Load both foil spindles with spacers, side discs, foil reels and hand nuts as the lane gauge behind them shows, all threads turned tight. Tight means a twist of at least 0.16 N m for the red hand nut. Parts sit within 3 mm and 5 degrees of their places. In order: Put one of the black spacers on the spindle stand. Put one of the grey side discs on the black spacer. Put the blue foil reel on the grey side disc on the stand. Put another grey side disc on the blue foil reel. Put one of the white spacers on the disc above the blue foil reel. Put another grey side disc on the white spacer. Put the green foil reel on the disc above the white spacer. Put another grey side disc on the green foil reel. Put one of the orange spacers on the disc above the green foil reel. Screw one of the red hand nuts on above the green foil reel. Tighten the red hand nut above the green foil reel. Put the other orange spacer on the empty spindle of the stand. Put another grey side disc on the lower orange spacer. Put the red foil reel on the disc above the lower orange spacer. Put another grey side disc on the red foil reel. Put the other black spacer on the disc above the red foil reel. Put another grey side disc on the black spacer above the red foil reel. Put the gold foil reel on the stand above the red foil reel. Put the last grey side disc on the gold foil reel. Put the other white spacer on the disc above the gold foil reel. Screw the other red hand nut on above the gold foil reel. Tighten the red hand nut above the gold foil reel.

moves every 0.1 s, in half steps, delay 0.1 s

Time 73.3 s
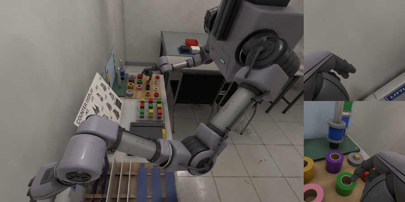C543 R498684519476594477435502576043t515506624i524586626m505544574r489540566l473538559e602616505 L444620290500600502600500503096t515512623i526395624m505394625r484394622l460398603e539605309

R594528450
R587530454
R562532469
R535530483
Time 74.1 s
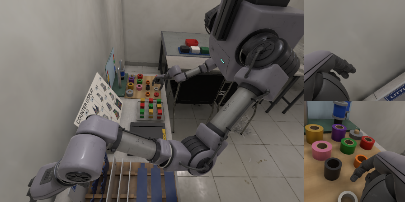C543 R519694508476594476435502576043t515506624i524586626m505544574r489540566l473538559e621614494 L444620290499600502600500503096t515512623i526395624m505394625r484394622l460398603e539605309

R499514502t500501500i500498500
R496526502t500504500i499495500
R497522501t500508500i499492500
Rt500510500i499490500
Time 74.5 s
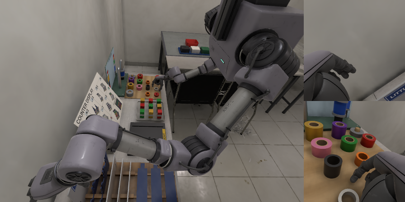C543 R519697508476594476435502576040t515508624i524583626m505544574r489540566l473538559e620615493 L443620290499600502600500503096t515512623i526395624m505394625r484394622l460398603e539605309

Rt500510500i499489500
R499502502500500500500t500510500i499489500
Rt500509500i499489500
Rt500510500i500494500
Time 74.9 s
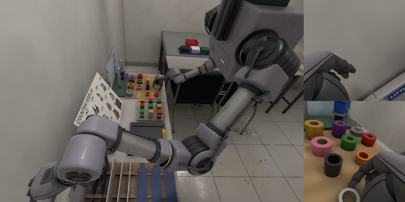C543 R519697508476594476434503575026t515515625i522569626m505544574r489540566l473538559e620615493 L444620290499600502600500503096t515512623i526395624m505394625r484394622l460398603e539605309

R500502500t499511500i499494500
Rt499512500
Rt500504499i500494498
Rt500508498i499489496m500500497r500500498l500500498
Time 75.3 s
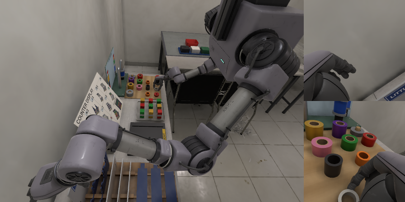C543 R519697508476594475434503575020t515519626i522565627m505544574r489540566l473538559e620615493 L444620290500600502600500503096t515512623i526395624m505394625r484394622l460398603e539605309

Rt501512497i499485495r500500497
R500500500t500514497i499488496m500500497l500500497
R499488502t501515497i499487496m500500497r500500497
R490470506t501515497m500500497r500500497l500500498
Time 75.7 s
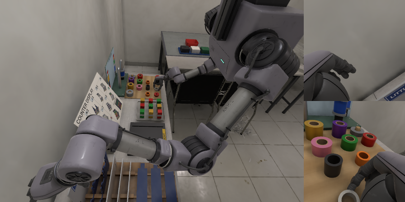C543 R519697508476594476434503575019t514519625i522563625m505544571r489540563l473538557e620615493 L443620290499600502600500503096t515512623i526395624m505394625r484394622l460398603e539605309

R467446513t502511498i499491497m500500497l500500498
R444432521t502507499i499494498m500500497r500501497l500500498
R425428526t503507499m500500497l500501498
R417432531
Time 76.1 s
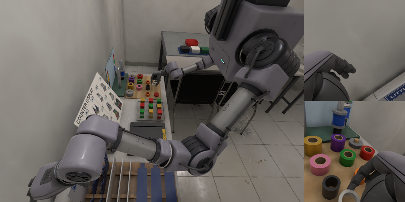C543 R511685512476594476435502576020t514519624i522564626m505544567r488541559l473538554e617613500 L444620290499600502600500503096t515512623i526395624m505394625r484394622l460398603e539605309

R415436531r500501500
R415436531
R413436530
R412436532
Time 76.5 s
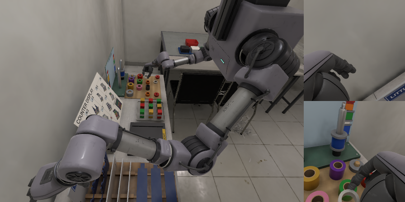C543 R493672518476594476434502575020t516519624i522564626m505544565r488542559l473539553e604613510 L444620290499600502600500503096t515512623i526395624m505394625r484394622l460398603e539605309

R415438531
R415436531
R415436531
R415436531
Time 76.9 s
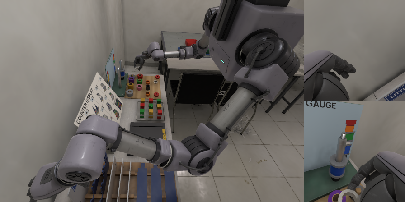C543 R475658525476594476434503575020t516519624i522564626m505544565r488542559l473539553e588612515 L443620290499600502600500503096t515512623i526395624m505394625r484394622l460398603e539605309

R411438534
R409444533
R407460532i499492498m500500501
R410474531t501509499i499490498m500501500r500500499l500501499
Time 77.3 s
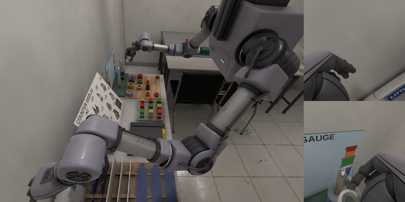C543 R456646532476594476434503575020t516519624i522564626m505544565r488542559l473539553e568612514 L444620290499600502600500503096t515512623i526395624m505394625r484394622l460398603e539605309

R430490524t501510498i499489497m500501499
R456500516t501512498i499488496m500501498r500501498l500501498
R479506509t502513498i499487496m500500498
Rt502512498i499489496
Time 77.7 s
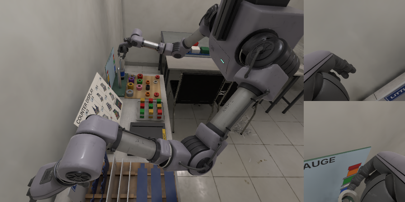C543 R443644536476594476434503575020t515519624i522563626m505545564r488543557l472540552e550611508 L443620290499600502600500503096t515512623i526395624m505394625r484394622l460398603e539605309

Rt502508499i499493498
Rt502507499m500500501l500500501
Rr500499501
Rm500500502l500499501
